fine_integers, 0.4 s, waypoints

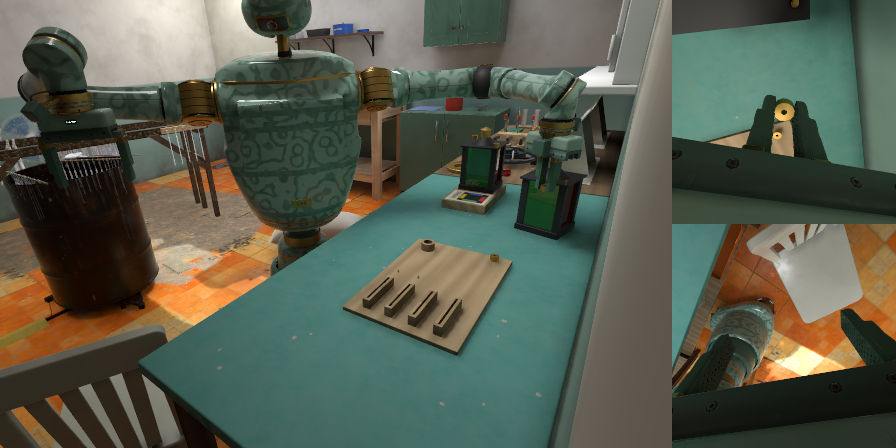R 403 -395 293, 0 0 -100, 0 -100 0, 110. L 401 566 167, 0 0 -100, 98 20 0, 19. Base. Camera 1161 -57 477, -90 14 -41, 17 98 -6
40316,-39502,29317,-31407,5,17,11000,40148,56639,16748,19841,24317,-27,1861,0,0,0

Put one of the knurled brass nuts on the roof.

40341,-39504,29309,-31414,4,14,11000,37451,64218,19269,18246,25517,-2,0,11,-14,-1
